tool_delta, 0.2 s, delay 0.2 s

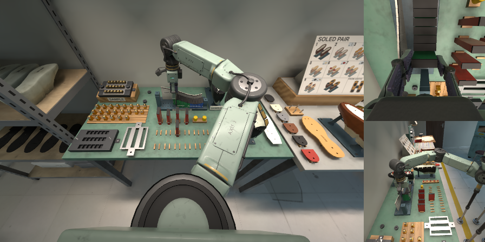R -46 434 571, 0 100 0, 1 0 -100, 50. Base. Head 1 50. Camera 544, 0 77 64, 100 0 0

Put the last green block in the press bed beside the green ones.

R505501513500500500495 B500500500
